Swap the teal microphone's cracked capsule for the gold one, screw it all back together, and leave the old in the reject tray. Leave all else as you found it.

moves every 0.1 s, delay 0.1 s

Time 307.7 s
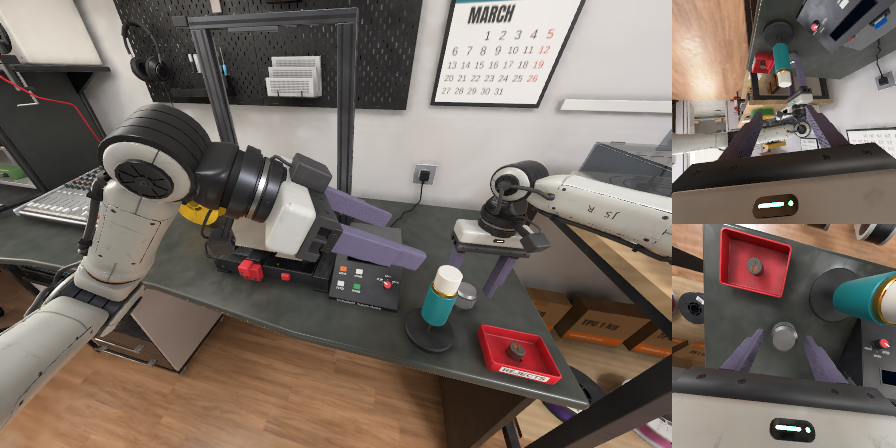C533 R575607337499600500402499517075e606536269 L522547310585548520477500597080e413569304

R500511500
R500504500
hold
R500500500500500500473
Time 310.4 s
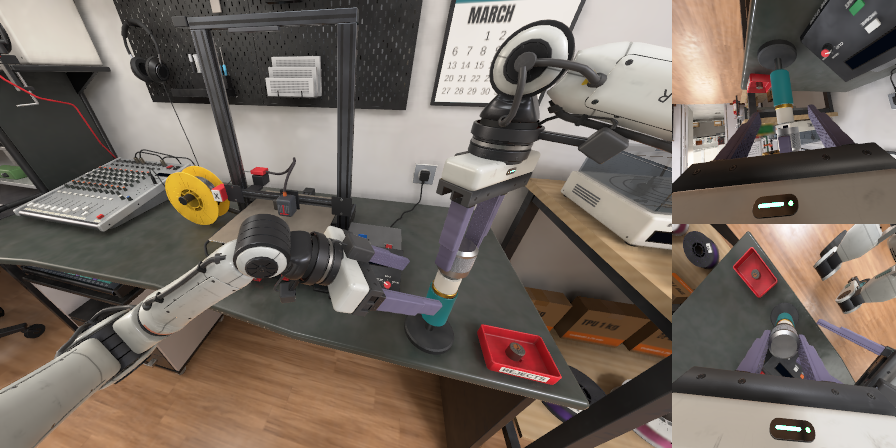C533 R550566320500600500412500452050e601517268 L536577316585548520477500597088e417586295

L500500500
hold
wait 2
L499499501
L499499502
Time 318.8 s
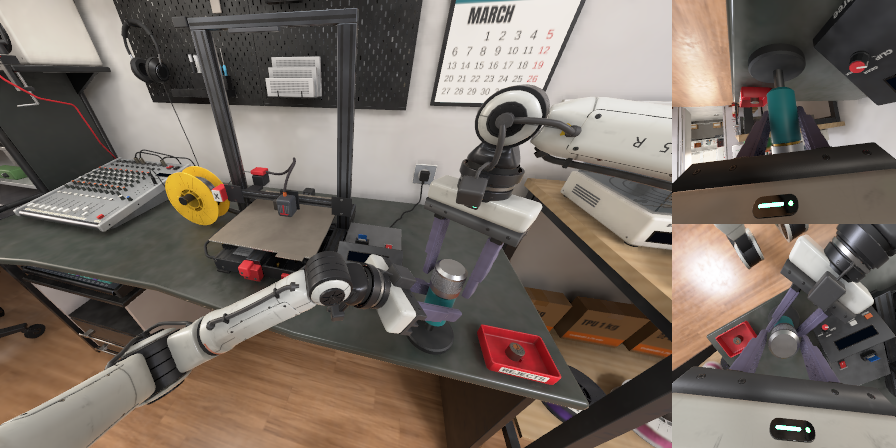C533 R550578320499600500429500570062e603518267 L555595321585548520477500597047e430594293

R500500500500471500500
R500500500500490500500
hold
R500500500500501500475
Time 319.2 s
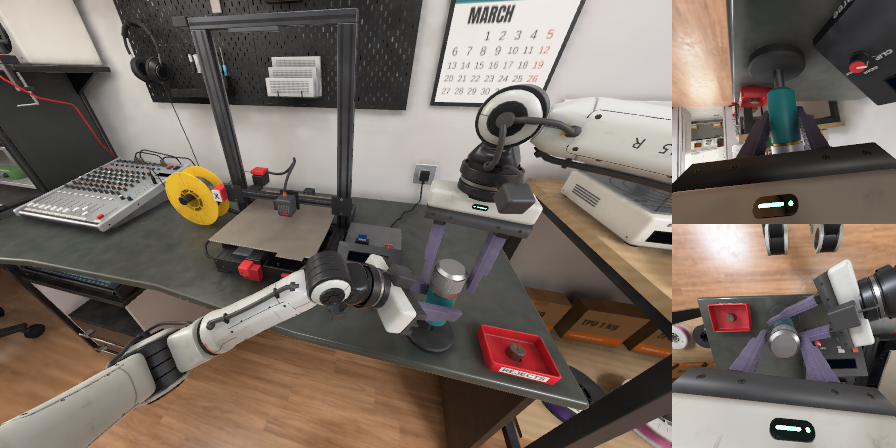C533 R550578320500600500409500541062e603519267 L555595321585548520477500597047e430594293

hold
R500500500500500500500
hold
hold
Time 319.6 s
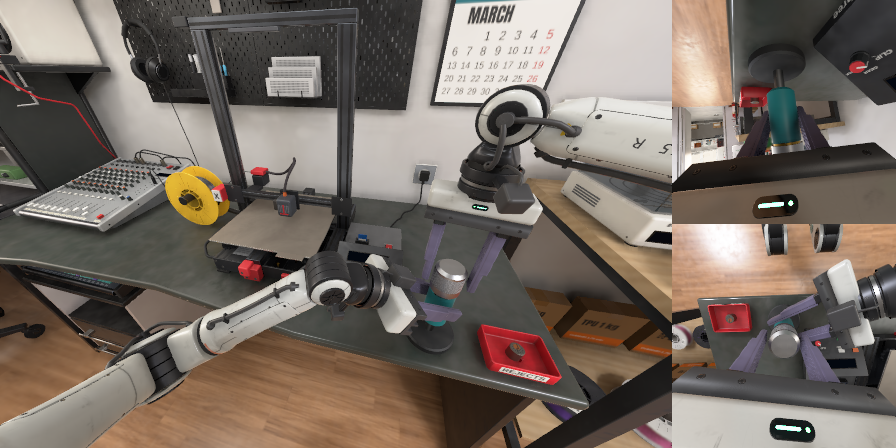C533 R550578320500600500409500541062e603519267 L555595321585548520477500597047e430594293

hold
R500500500500504500500
R500500500500523500500
R500501500500543500500
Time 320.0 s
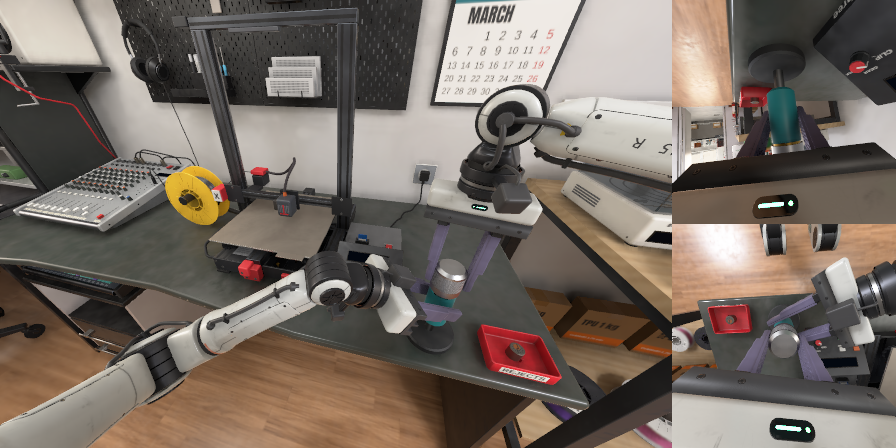C533 R550578320500600500412500548050e603519267 L555595321585548520477500597047e430594293

R500501500500551500500
R501501500500553500500e498491498
R501501500500553500500
R500501500499553500500
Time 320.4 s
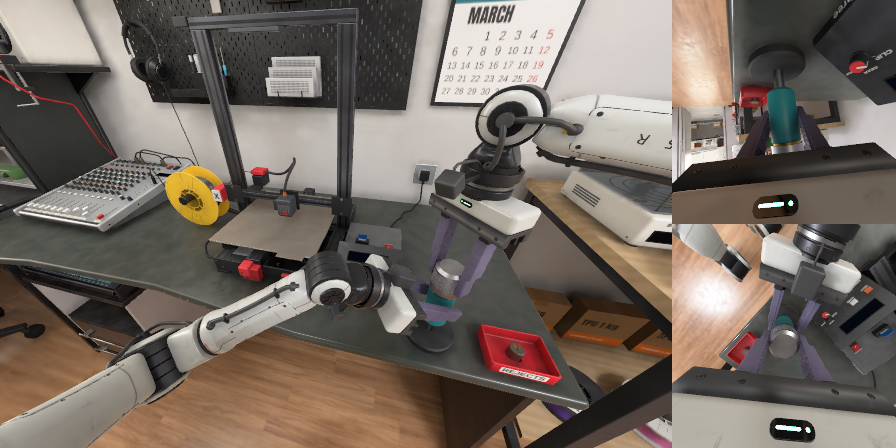C533 R550578320500600500471500596050e603517266 L555595321585548520477500597047e431594293

R500501500499554500500
R500501500499554500500
R500501500499553500500e497490497
R500501500499553500500
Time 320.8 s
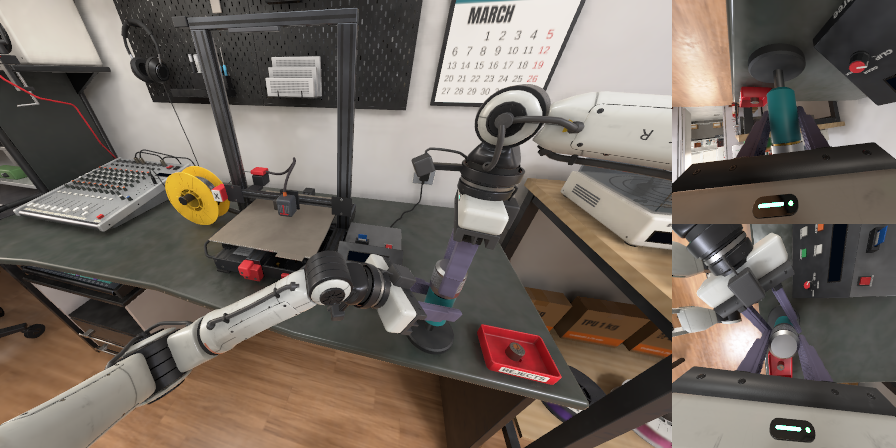C533 R550578320500600500541500591050e602514266 L555595321585548520477500597047e431594293

R500501500499553500500
R500501500499553500500
R500501500499554500500
R500501500499554501500e496489497
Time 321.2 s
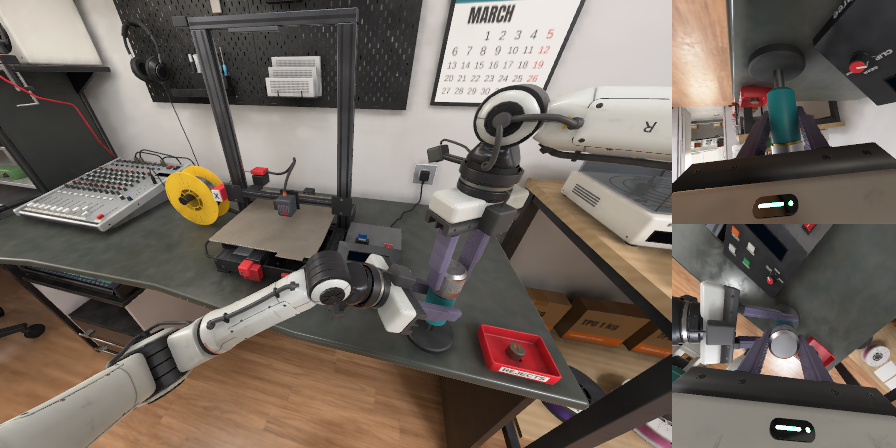C533 R550578320500600500597500523050e600509264 L555595321585548520477500597047e431594293

R500501500499553501500
R500501500500553500500
R500501500500553501500
R500500500500553501500
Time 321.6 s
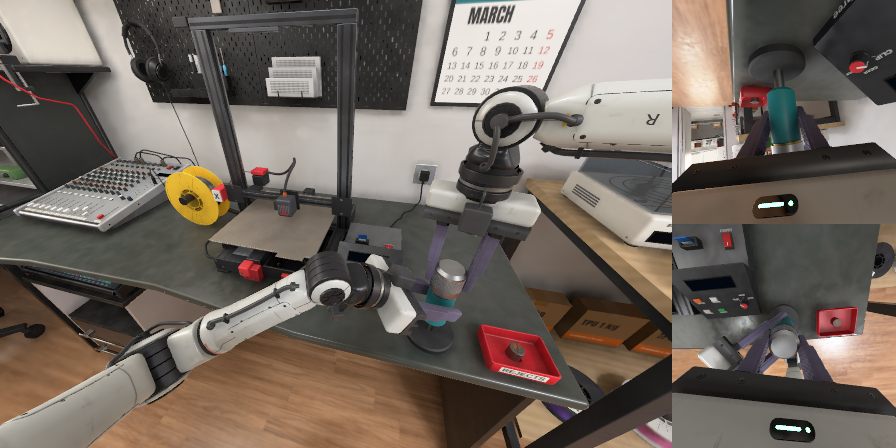C533 R550578320500600500588500453050e598505263 L555595321585548520477500597047e430594293

R500501500500553501500e493488496
R500501500500553501500
R500500500500554501500
R500500500500550501512
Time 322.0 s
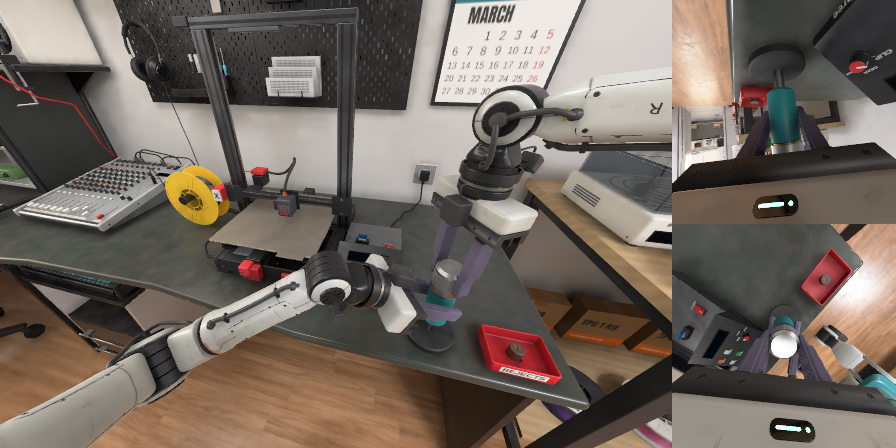C533 R550578320500600500516500401050e596500261 L555595321585548520477500597047e431594293

R500500500500530500500
R500500500500510500500
hold
hold
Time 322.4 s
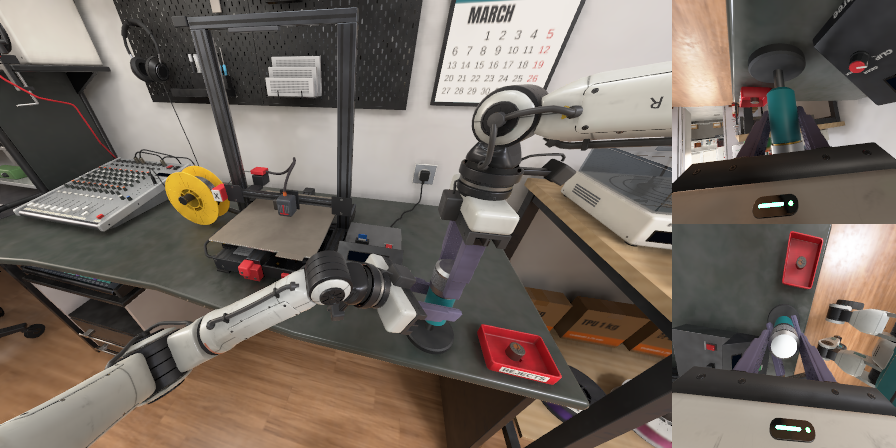C533 R550578320500600500479500402062e593497261 L555594321585548520477500597047e430594293

R500500501
hold
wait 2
R500500500500479500500
R500500500500457500500
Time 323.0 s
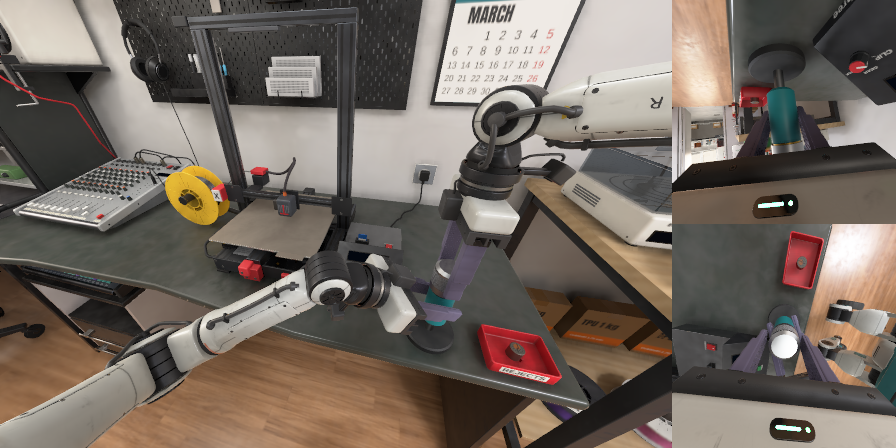C533 R550578320500600500479500402062e594497261 L555595321585548520477500597047e430594293

R500501500500450500500
R500501500500450500500
R500500500500450501500e506509502
R500500500500449501500
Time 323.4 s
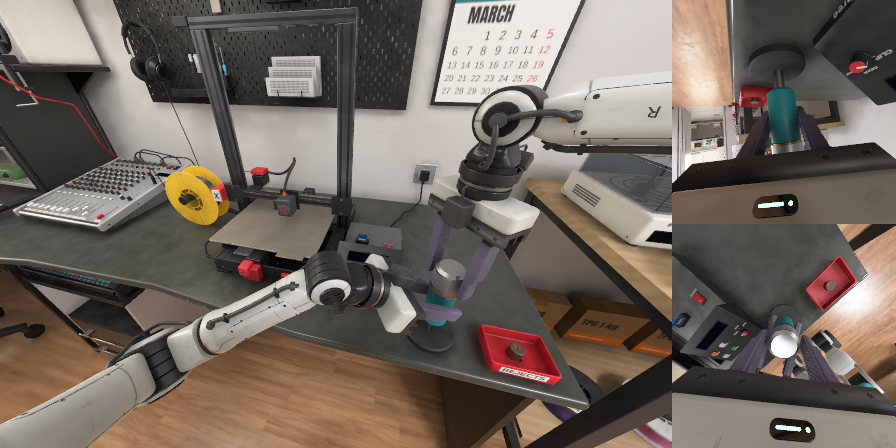C533 R550578320500600500539500408062e597502262 L555595321585548520477500597047e430594293

R500500500501449500500
R500500500501450500500
R500500501500450500500
R500501501500450500500e502508504
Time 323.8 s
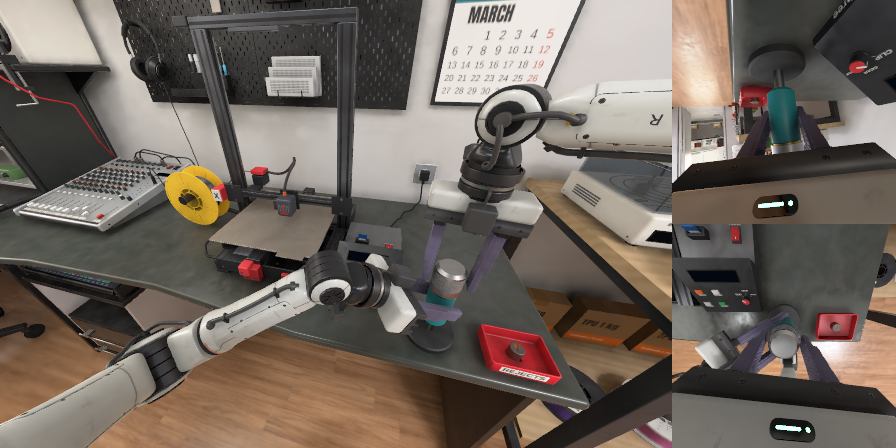C533 R550578320500600500596501471062e599506263 L555594321585548520477500597047e430594293

R500501500500450500500
R500500499500449500500
R500500500500449500500
R500500500500450500500
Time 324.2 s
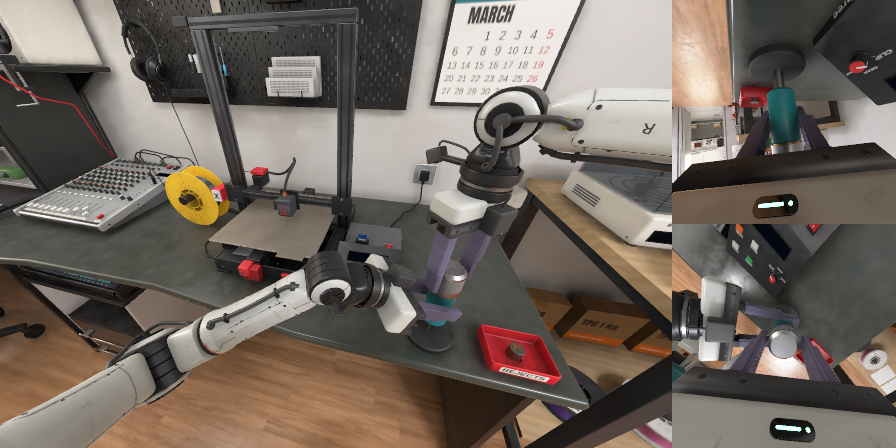C533 R550578320500600500589500546062e601510265 L555595321585548520477500597047e430594293

R500500500500450500500e502506502
R500500500500450500500
R500500500500450500500
R500501501500450500500
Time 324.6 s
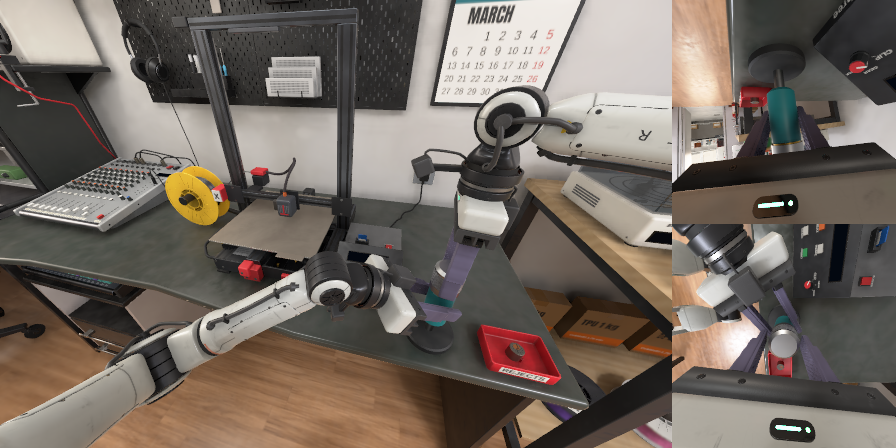C533 R550578320500600500531500595062e602514266 L555595321585548520477500597047e430594293

R500500501500449500500e501506501
R500500500500449500500
R500500500500450500500
R500500500500450500500
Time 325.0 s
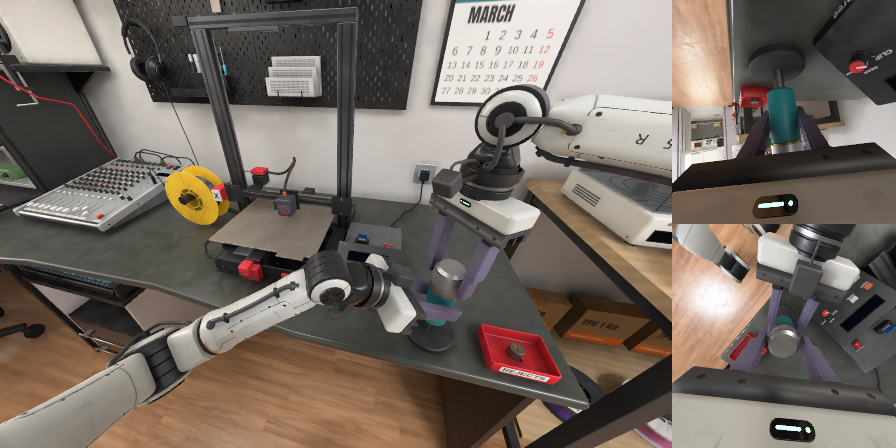C533 R550578320500600500456500590062e603517267 L555594321585548520477500597047e431594293

R500500500500450500500e500504502
R500500500500453500500
R500501500500471500500
R500501500500490500500
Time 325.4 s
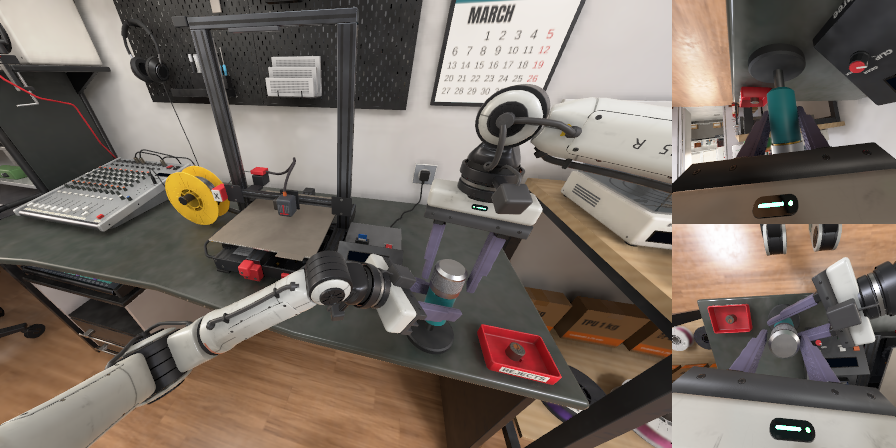C533 R550578320500600500406500535062e603520267 L555595321585548520477500597047e430594293

hold
R500500500500501500476
hold
R500500500500500500500
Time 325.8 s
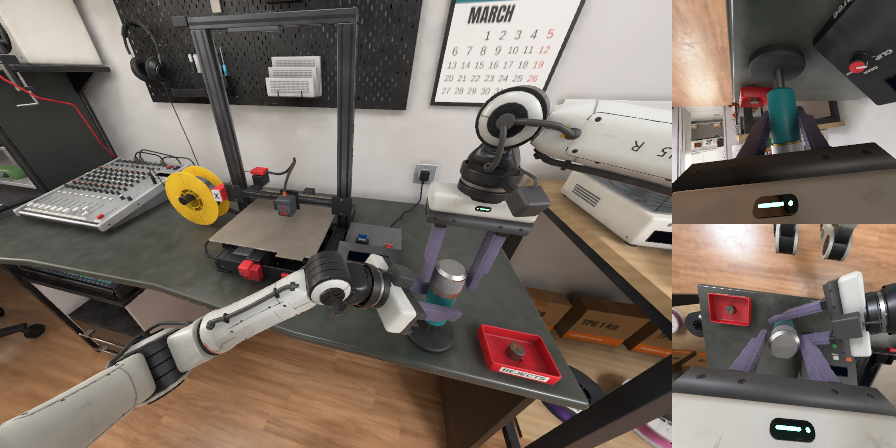C533 R550578320500600500404500527062e603520267 L555595321585548520477500597047e430594293

hold
hold
hold
R501500500500504500500
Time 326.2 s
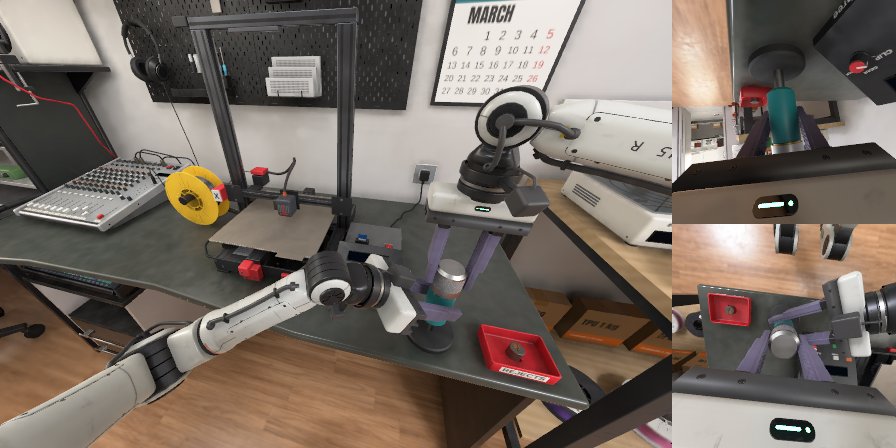C533 R550578320500600500404500527050e603520267 L555595321585548520477500597047e430594293

R501500501500523500500
R500500501500543500500
R500500500500552500500e499492498
R500500500500553500500
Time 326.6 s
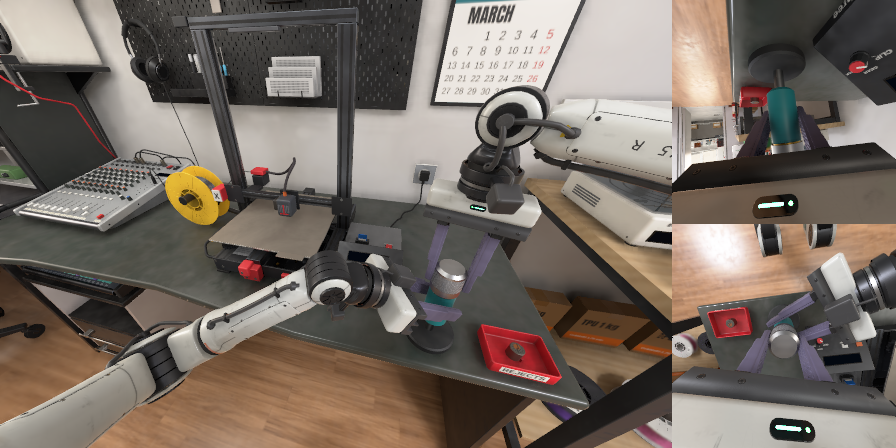C533 R550578320500600500418500558050e603519267 L555595321585548520477500597047e431594293

R501500500499553500500
R501500500499553500500
R501500500499554500500e498490497
R500500500499554500500
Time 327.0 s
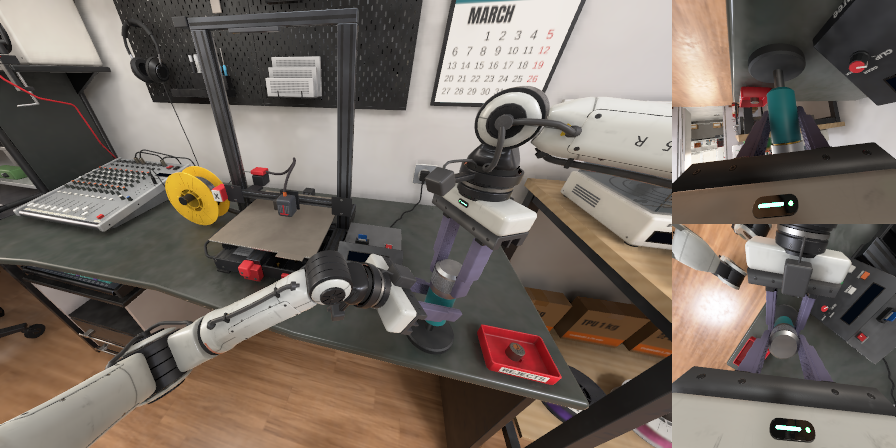C533 R550578320500600500476500597050e603517266 L555595321585548520477500597047e431594293

R500500500499553500500
R500500500500553500500
R500500500500553500500
R500500500499553500500e497489496
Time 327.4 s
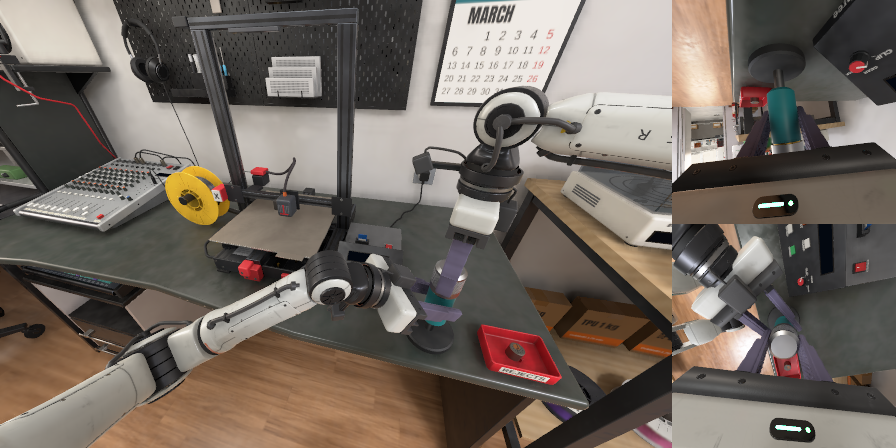C533 R550579320500600500563500578050e602513265 L555595321585548520477500597047e431594293

R500500500500554501500
R500500500500554500500
R500500500500553500500
R500500500500553501500
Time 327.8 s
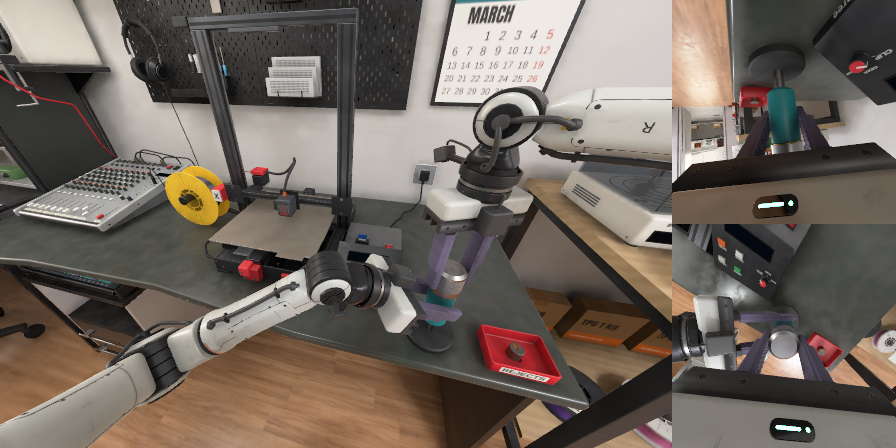C533 R550579320500600500599500517050e600508264 L555595321585548520477500597047e431594293

R500500500500553501500e496489496
R500500500500553501500
R500500500500553500500
R500500500500553501500
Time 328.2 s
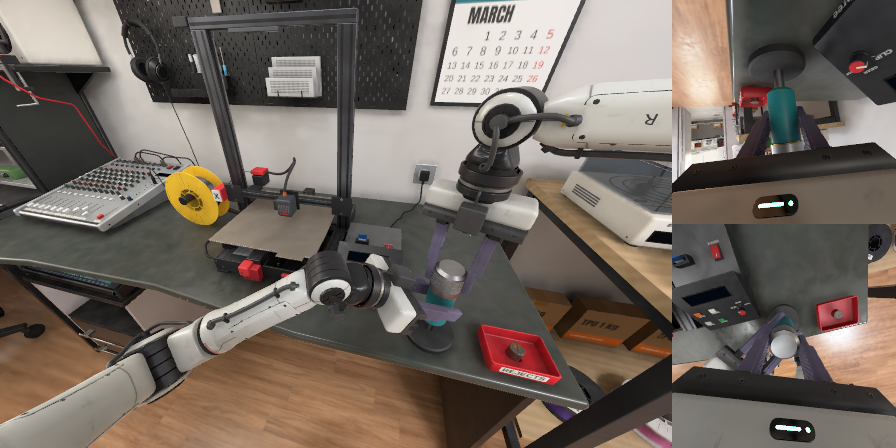C533 R550579320500600500574500432050e598504263 L555595321585548520477500597047e431594293

R500500500500554501500
R500500500500550500512e492487495
R500500500500530500500
R500500500500510500500
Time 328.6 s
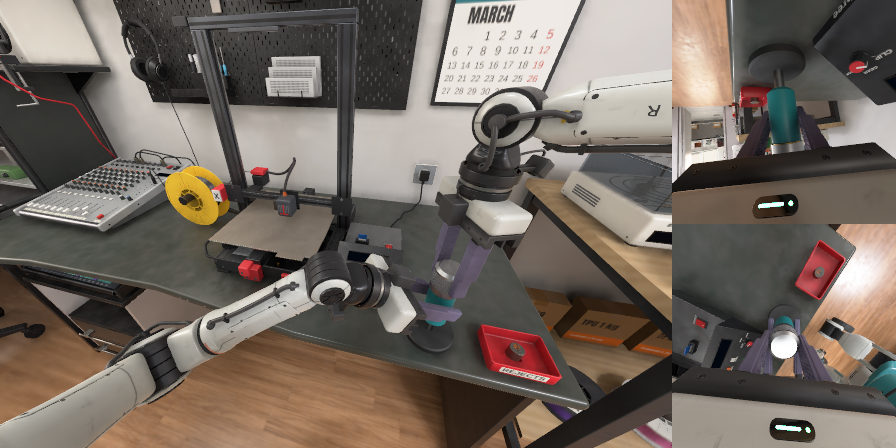C533 R550579320500600500511500401050e595499261 L555595321585548520477500597047e430594293

hold
R500500500500496500500
R500500500500478500500
R500500500500459500500
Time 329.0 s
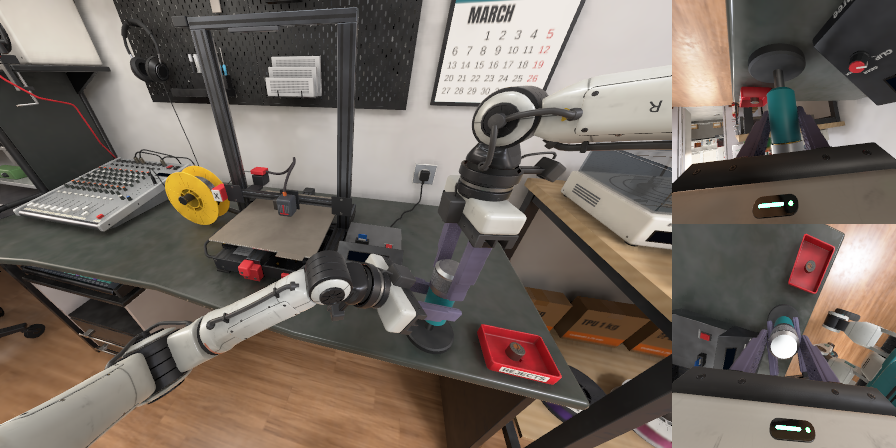C533 R550578320500600500496500400062e595498261 L555594321585548520477500597047e430594293

R500500500500451500500
R500500501500450501500
R500500500500450501500
R500501500501450500500e505508502
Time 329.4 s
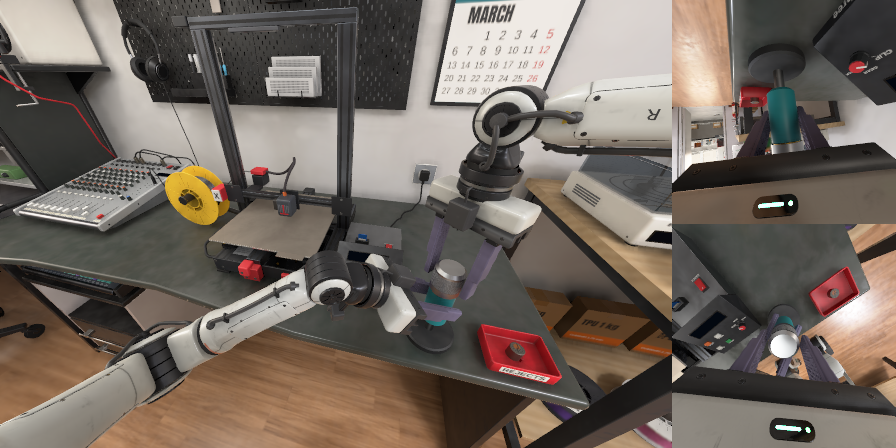C533 R550578320500600500560500420062e598503263 L555594321585548520477500597047e430594293

R500501500501450500500
R500500500500449500500
R500500500500449500500
R500500501500450500500
